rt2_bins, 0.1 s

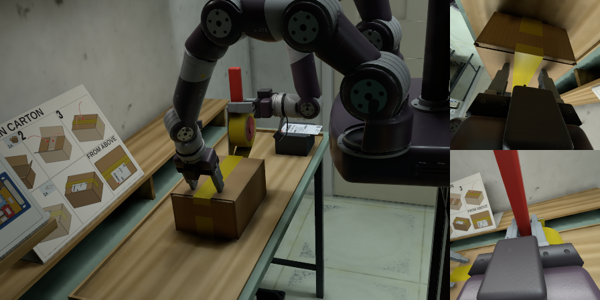R 447 -256 255, 99 -10 -5, -11 -99 -9, 26. L 461 12 140, -5 -42 -91, 100 -10 -1, 62. Base. Camera 68 1061 740, 28 -87 -41, -96 -26 -9

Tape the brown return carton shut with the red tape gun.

0 128 128 128 128 128 128 211 128 128 128 128 128 128 84 128 128 128
